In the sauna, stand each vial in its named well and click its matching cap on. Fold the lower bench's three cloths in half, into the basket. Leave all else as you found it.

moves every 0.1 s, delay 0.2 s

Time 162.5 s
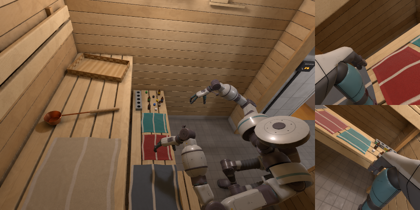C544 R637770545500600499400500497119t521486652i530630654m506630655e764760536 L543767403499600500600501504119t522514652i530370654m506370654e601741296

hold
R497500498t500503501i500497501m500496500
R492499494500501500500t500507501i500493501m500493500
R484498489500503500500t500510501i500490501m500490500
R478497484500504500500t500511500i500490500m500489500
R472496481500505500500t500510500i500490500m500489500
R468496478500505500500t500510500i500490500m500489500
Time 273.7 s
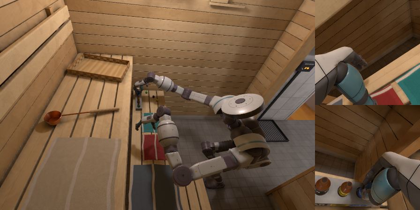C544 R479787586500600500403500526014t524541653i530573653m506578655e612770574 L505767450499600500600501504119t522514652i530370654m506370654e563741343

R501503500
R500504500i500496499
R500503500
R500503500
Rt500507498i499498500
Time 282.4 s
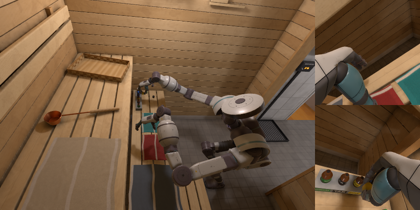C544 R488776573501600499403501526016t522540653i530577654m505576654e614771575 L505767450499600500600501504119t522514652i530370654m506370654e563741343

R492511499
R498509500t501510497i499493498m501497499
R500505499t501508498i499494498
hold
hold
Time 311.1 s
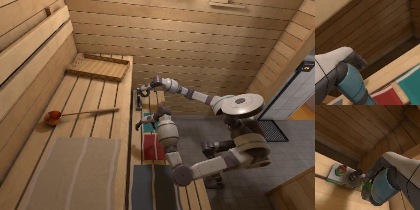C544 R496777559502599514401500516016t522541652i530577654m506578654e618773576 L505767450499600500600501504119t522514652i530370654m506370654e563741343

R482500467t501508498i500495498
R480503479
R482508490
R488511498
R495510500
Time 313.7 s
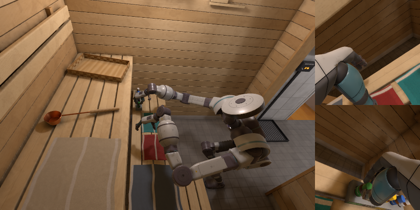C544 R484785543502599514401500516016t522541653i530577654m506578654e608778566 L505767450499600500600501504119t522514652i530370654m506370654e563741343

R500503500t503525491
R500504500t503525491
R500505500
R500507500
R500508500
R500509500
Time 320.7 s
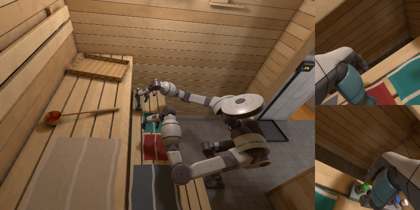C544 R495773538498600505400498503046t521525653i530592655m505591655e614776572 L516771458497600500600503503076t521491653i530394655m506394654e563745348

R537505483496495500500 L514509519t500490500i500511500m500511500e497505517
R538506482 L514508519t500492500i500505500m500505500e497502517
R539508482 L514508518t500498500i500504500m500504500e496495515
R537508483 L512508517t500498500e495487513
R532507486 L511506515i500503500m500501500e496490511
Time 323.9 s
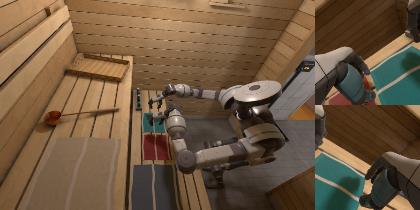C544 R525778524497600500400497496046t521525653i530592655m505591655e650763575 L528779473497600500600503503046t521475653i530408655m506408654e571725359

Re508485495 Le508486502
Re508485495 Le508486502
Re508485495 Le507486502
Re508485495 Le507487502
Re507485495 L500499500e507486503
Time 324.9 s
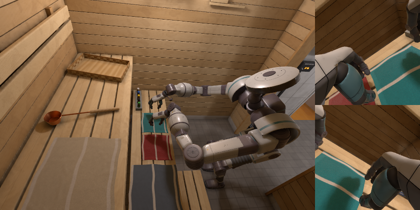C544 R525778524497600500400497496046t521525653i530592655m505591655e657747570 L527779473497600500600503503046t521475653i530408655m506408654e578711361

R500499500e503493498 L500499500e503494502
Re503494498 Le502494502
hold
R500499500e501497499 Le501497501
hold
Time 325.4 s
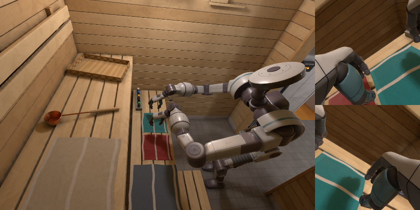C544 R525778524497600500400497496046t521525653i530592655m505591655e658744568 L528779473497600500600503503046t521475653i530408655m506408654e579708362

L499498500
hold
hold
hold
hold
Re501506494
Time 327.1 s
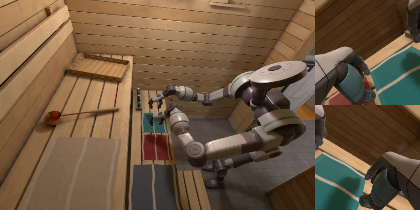C544 R525778524497600499400497496046t521525653i530592655m505591655e659761547 L528778473497600500600503503046t521475653i530408655m506408654e580707362

hold
R500499499 L500500498 B500499500
R500500497 L500500497 B500498500
R499500495 L500500495500499500500 B500496499
R499500493 L500499494 B500495499
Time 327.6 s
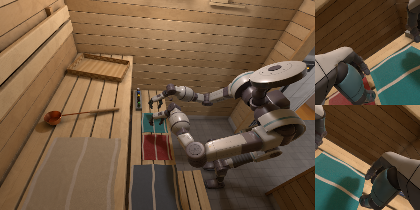C544 R525778524497600500400497496046t521525653i530592655m505591655e659761548 L528778473497600500600503503046t521475653i530408655m506408654e580707361

R499500491 L500500491 B500493498
R500500489 L500500489 B500491498
R500500487500499500500 L500500487 B500490498
R499500486 L499500486 B500489498
R499500484 L500500484500499500500e501496488 B500487497
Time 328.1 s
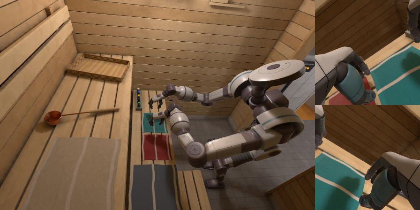C544 R525778524497600500400497496046t521525653i530592655m505591655e658762550 L528778473497600500600503504046t521475653i530408655m506408654e580707361

R499500482 L500500483 B500486497
R499500482500499500500 L500500482 B500485497
R499500480 L500500480 B500485497
R499500479 L500500479500499500500 B500484497
R499500478 L500500479e504496482 B500483497
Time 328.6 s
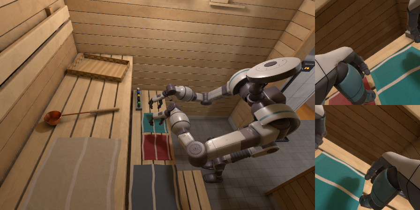C544 R525778524497600500400497496046t521525653i530592655m505591655e657764553 L528778473497600500600503503046t521475653i530408655m506408654e580706362

R498500479500499500500 L500501478 B500482496
R498500478 L500500478 B500482496
R499501478 L500500477499499500500 B500483496
R499500477 L499499478 B500483496
R499500477500499500500 L499500478500499500500e505495482 B500483496
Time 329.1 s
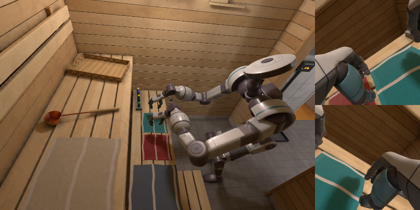C544 R525778524497600500400497497046t521525653i530592655m505591655e655766557 L528778473497600500600503503046t521475653i530408655m506408654e582705362

R499500479 L500501479e505495482 B500483497
R499500480 L500500480e505496483 B500484497
R499500481500499500500 L500500481500499499500e505497485 B500485497
R498499482 L499499481 B500486497
R499500483 L500500483 B500487497
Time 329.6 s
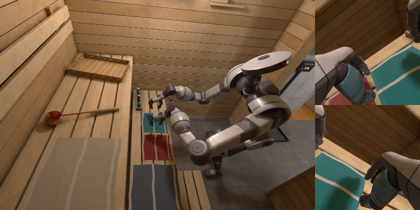C544 R525778524497600500400497497046t521525653i530592655m505591655e653768561 L527778473497600500600503503046t521475653i530408655m506408654e583704363

R499501485 L500501485 B500488498
R499500486 L500500487 B500489498
R499500488500499500500 L500500488 B500490498
R500500490 L500500490500499500500 B500492498
R500500493 L500500492 B500494499
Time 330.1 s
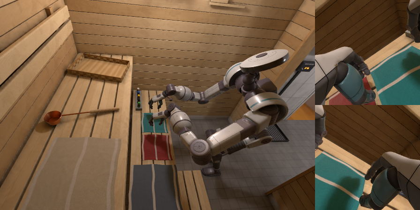C544 R525778524497600500400497496046t521525653i530592655m505591655e652769563 L528778473497600500600503503046t521475653i530408655m506408654e585703364

R500500494 L500500494 B500496499
R499499496 L500500496e500496497 B500497499
hold
R500500500
R502501499 L503500499 B502500499
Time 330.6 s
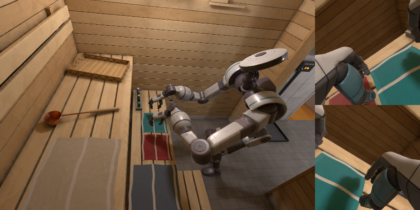C544 R525778524497600500400497496046t521525653i530592655m505591655e652769564 L527778473497600500600503504046t521475653i530408655m506408654e586702364

R503500496500499500500 L505500497 B504499498
R504500495 L506500496500499500500 B506498498
R506501494 L506501494 B507498497
R508501493500499500500 L508500493500499500500 B509498496
R509500491 L510500491 B511497496
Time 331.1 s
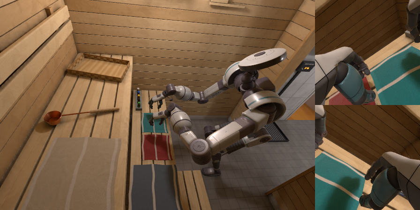C544 R525778524497600500400497496046t521525653i530592655m505591655e651769565 L528778473497600500600503504046t521475653i530408655m506408654e584702364

R509500490500499500500 L511500490500499500500 B512497495
R510501490 L512501490 B513497495
R512501489500499500500 L514501489500499500500e505498490 B514496494
R513499488500498500500 L515501488500498500500 B515496494
R513500488 L515500488 B515496493
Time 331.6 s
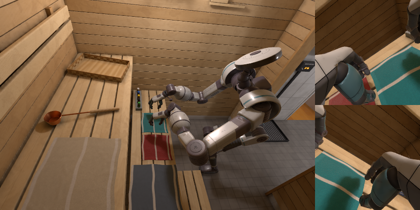C544 R525778524497600500400497496046t521525653i530592655m505591655e650771566 L528778473497600500600503504046t521475653i530408655m506408654e579703362

R513500488 L516500487 B516496493
R514500486500499500500 L516500486499499499500 B516495493
R514500486500498500500 L517500487500498499500 B517495493
R514500486 L516500487500498500500e507497488 B517496493
R514501487500498499500 L516500487e507497488 B517496493
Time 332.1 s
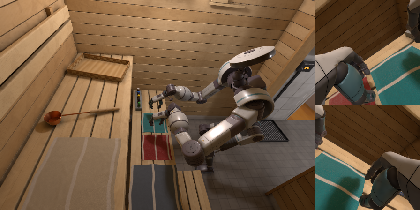C544 R525778524496600500400496496046t521525653i530592655m505591655e649773568 L528778473497600500600503504046t521475653i530408655m506408654e572703361

R514500486 L516500487500499500500 B516496493
R513500487 L516501487500498499500 B516495493
R513499487499499500500 L515500488 B515496493
R512500488500498500500 L514500488499499500500 B515496494
R511501489500498500500 L514500489499499500500 B514496494
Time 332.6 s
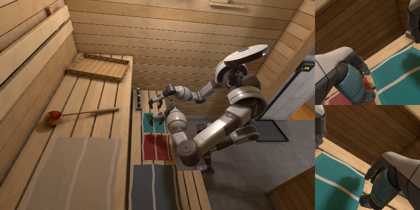C544 R525778524497600500400497497046t521525653i530592655m505591655e647775570 L527778473497600501600503504046t521475653i530408655m506408654e566703360

R510500490 L513500490e506498492 B513497495
R510500491 L511500492500499500500e505497493 B511497495
R509499492500499500500 L510500492500499500500 B510497496
R508500493 L509500493 B508498496
R505500495 L506500495 B507498497
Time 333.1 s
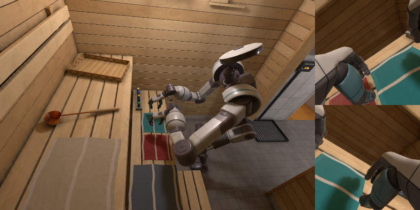C544 R525778524497600500400497496046t521525653i530592655m505591655e646775571 L528778473497600500600503504046t521475653i530408655m506408654e561703361

R504500496 L505500496 B506499498
R503500497 L504500497
B502500499
L501500499500499500500
hold
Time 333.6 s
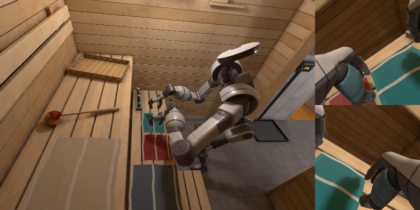C544 R525778524497600500400497497046t521525653i530592655m505591655e645776572 L527778473497600500600503503046t521475653i530408655m506408654e559703360

hold
hold
R500507500 L500507500
R500514500 L500514501
R500523501 L501522502
R500526501 L501525502500500499500e501510505
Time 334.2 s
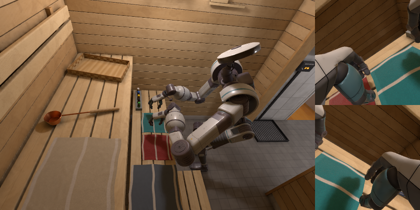C544 R525780524497600500400497497046t521525653i530592655m505591655e646776571 L527780473497600500600503504046t521475653i530408655m506408654e559705361

R500529501500500499500 L501529501e501511505
R500528500 L500528501e502511505
R500529500 L500528502e503513505
R500528500 L500527502e503512505
R500526501 L502526501e503512504
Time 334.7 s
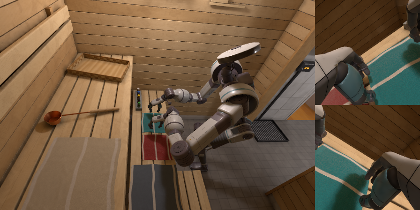C544 R525793524498600500400498497046t521525653i530592655m505591655e652777571 L527793474498600500600502504046t521475653i530408655m506408654e560711364

R500521501 L500521500e503509503
R501514500 L500514500
R501506500 L499506500
R500504500 L500503500
hold
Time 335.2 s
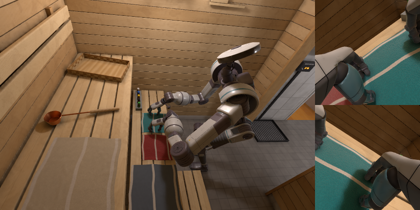C544 R525803525498600500400498497046t521525653i530592655m505591654e655777570 L528803474498600500600502504047t521476653i530409655m506409654e561715366

Rm501500500
hold
Rt500502500i500497500m500499500 Lt501498500i500502500m500501500
Rt500505500i500494500m500495500 Lt501495500i500505500m500505500
Ri500494500 L500504500
Rt500505500i500494500m500495500 Lt500495500i500505500m500505500
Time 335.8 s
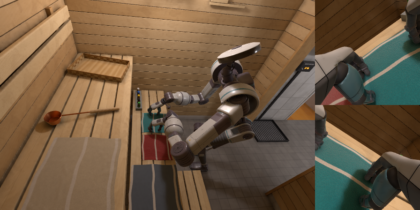C544 R525803525498600500400498497044t521525653i530590655m506591654e655777570 L528804474498600500600502504046t521476653i530409655m506409654e561715366

Rt500505500i500494500m500495500 Lt500495500i500505500m500505500
Rt500505500i500493500 Li500505500
Rt501505500i500493500m500496501 Lt501495500i500506500m500505500
Rt501506499i500493499m500496500 Lt501495500i500506500m500505500
Rt501506499i500493499m500495500 Lt501494500i500506500m500505500
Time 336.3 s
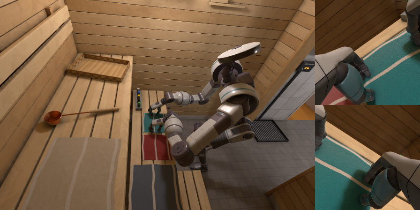C544 R525803525498600500400498497031t521530654i530581655m506583654e655777570 L528803475498600500600502504035t521471653i529416655m506417654e561715366

Rt500506500i500493500m500495500 Lt500494500i500506500m500505500
Ri500495500m500495500 Lt500494500i500506500m500505500
Rt500504500i500494500m500495500 Lt500494499i500507499m500505500
Rt500506500i500493500m500495500 Lt500493499i500507499m500505500
Rt500506500m500496501 Li500507500m500505500
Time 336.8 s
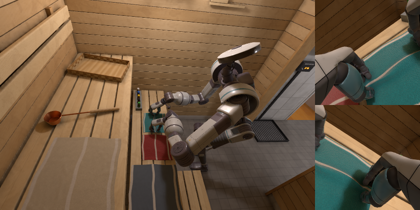C544 R525803524498600500400498497017t521536654i530572655m506576654e655777570 L528803475498600500600502504021t521466654i529424655m506424654e561715366

Rt500506499i500493499m500496500 Lm500505500
Rt500507500i500493499m500495500 Lt500496500i500506500m500505500
Rt500507500m500495500 Lt500495500i500503499m500505500
Rt500502500m500495500 Lt500495500m500506500
Rm500495500 Lt500493499m500506499
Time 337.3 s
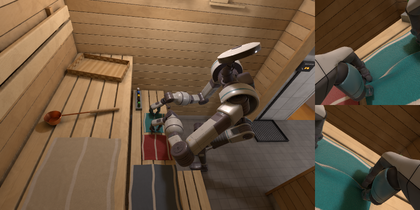C544 R525803524498600500400498497006t521540654i530565655m506569654e655777570 L527803475497600500600503504010t521461653i529431656m506431655e561715366

Rm500494500 Lt500499500m500507499
Rt500506499m500499500 L500504499500500499500t500494498i500504499m500503498
Rt501513497i499493497m500498498 Lt501487496i500508497m500504497
Rt502520494i499488495m500497497 Lt502480494i500512496m500505497
Rt502523493i499485494m500495497 Lt501480494i500511496m500506497
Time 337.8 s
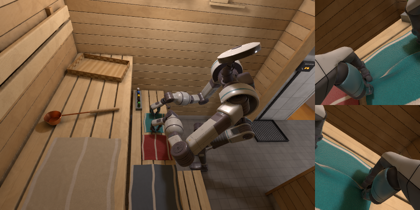C544 R525803524498600500400498497003t521540654i530563655m506564655e655777570 L528803475498600500600502504004t522459654i529433654m506436655e561715366

hold
R500504501
hold
R500502501 L500502500
R500500501 L500499500
R500495501 L500494500
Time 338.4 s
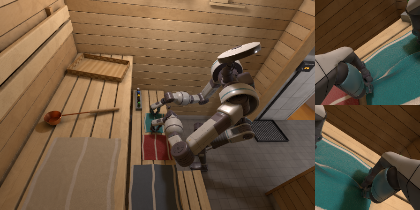C544 R525803524498600500400498497000t521543654i531563655m505564654e655777570 L528803475498600500600502504000t522457653i530435654m505437654e561715366

R500489501t502521493 L500489499i499511496
R500485500m501495498 L500486499
R500484500 L500485499t501482494m501505498e497491497
R500486500 L500485500
R499486501 L500485500m501505498
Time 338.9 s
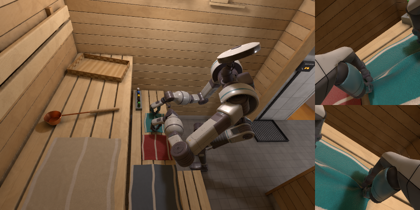C544 R525799524498600500400498497000t521543654i531563655m506564654e654777571 L528799475498600500600502504000t522456653i529435654m505437654e561712364

R499485500 L500486500
R500485500 L500485500
R500485500 L500485500
R500486500 L500486500e496491498
R500486500 L500487500
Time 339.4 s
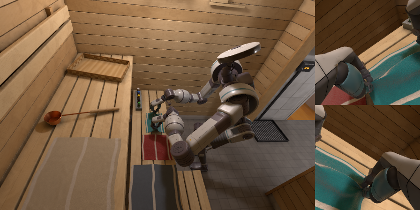C544 R525791525498600500400498497000t521543654i531563655m506563654e651776571 L528791475498600500600502504000t522456653i529435654m506437654e560709363

R500489501 L500488500
R500492500 L500492499
R500497500
hold
hold
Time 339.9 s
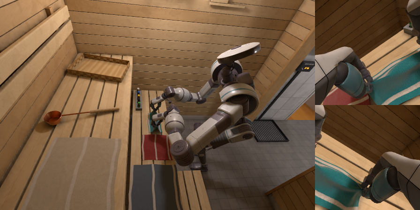C544 R525785524498600500400498497000t521543654i531563655m506563654e648776571 L528786474498600500600502504000t522456653i529435654m506437654e559707363

R500499500 L500499500
R500493500 L500493500
R500486500 L499486500
R499477500 L498477500
R498472501 L496471501e494484498
R494469503 L491468503500501500500e492482500
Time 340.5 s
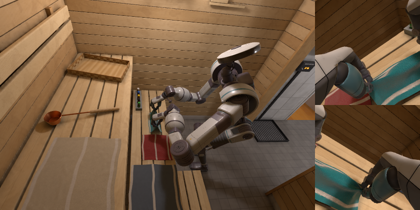C544 R525782524498600500400498497000t521543654i531563655m506563654e646776571 L528782474498600500600502504000t522456653i529435654m506437654e558705362

R490471505500500501500 L488470505500501501500e492484502
R485473507 L483473506e491486505
R482474508500501501500 L480474508500501502500e490486507
R480474509500501502500 L479475509
R480475509500501502500 L480475509500501502500
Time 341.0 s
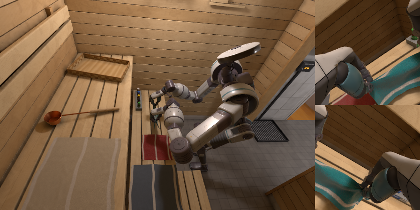C544 R520767527496600500400496497000t521543654i531563655m506563654e634774572 L522767477497600500600503503000t522456653i529435654m506437654e554697363

R481475509500501502500 L480474509500501502500
R481475509 L480475509499501502500e490486509
R482477509500501502500 L480477508e491487508
R484480508 L483480507500501501500e493488506
R490486505500501501500 L488486505
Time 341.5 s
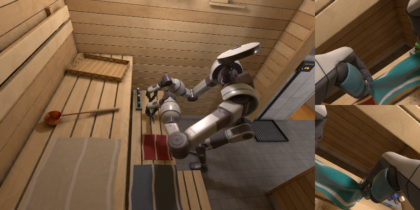C544 R510754531494600500400494498000t521543654i531563655m506563654e621769573 L511754482494600500600506501000t522456653i529435654m506437654e549690367

R493490503 L493490503
R497496502 L497495501500500501500
hold
hold
hold
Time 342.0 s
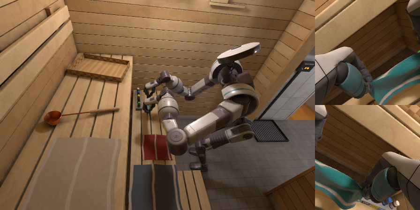C544 R506748533492600500400492499000t521543654i531563655m506563654e617768573 L506748483492600500600508501000t522456653i529435654m506437654e548688369

hold
hold
hold
hold
hold
